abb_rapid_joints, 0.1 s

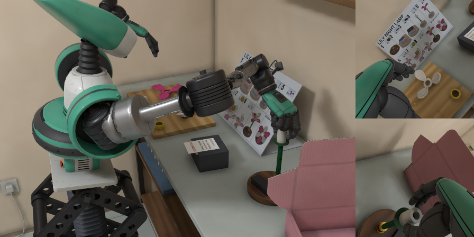R joints 127 35 -119 90 80 -95 114, 579 -240 1019, 0 -1 -100, 41 -91 1, 34, tips 15 22 124, 23 71 125, 7 72 125, -10 41 62, -22 40 56. L joints 2 68 63 140 103 -109 23, 283 320 1137, -1 -1 -100, -96 29 0, 96, tips 15 12 123, 21 -106 124, 4 -106 125, -13 -107 122, -28 -104 102. Torso joints 233. Base. Camera -59 -1135 1649, 28 84 -47, 94 -33 -4
T_ROB_R: MoveAbsJ [127.1,34.8,-119.3,89.7,79.6,-94.8,114.0], vmax, fine, tool0;
T_ROB_R: g_MoveTo 34.0;
T_ROB_R: Set_thumb [14.6,22.1,124.5];
T_ROB_R: Set_index [23.4,70.7,125.3];
T_ROB_R: Set_middle [6.5,71.6,125.3];
T_ROB_R: Set_ring [-9.9,41.4,62.2];
T_ROB_R: Set_little [-21.8,39.6,56.0];
T_ROB_L: MoveAbsJ [1.8,68.0,63.2,139.6,103.3,-109.0,22.9], vmax, fine, tool0;
T_ROB_L: g_MoveTo 96.0;
T_ROB_L: Set_thumb [15.1,12.0,123.1];
T_ROB_L: Set_index [21.1,-105.7,124.2];
T_ROB_L: Set_middle [4.0,-106.2,125.3];
T_ROB_L: Set_ring [-12.5,-106.9,121.5];
T_ROB_L: Set_little [-28.1,-104.4,102.2];
Set_torso [232.7];
Set_base [0.0,0.0,0.0];

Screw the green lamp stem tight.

T_ROB_R: MoveAbsJ [128.9,45.6,-118.4,100.4,72.5,-80.5,91.0], vmax, fine, tool0;
T_ROB_R: g_MoveTo 33.9;
T_ROB_R: Set_thumb [14.8,21.8,124.5];
T_ROB_R: Set_middle [6.5,71.7,125.3];
T_ROB_R: Set_ring [-9.9,41.4,64.2];
T_ROB_R: Set_little [-21.6,39.6,57.8];
T_ROB_L: MoveAbsJ [1.8,68.1,63.2,139.7,103.2,-109.0,22.9], vmax, fine, tool0;
Set_base [0.0,0.1,0.0];
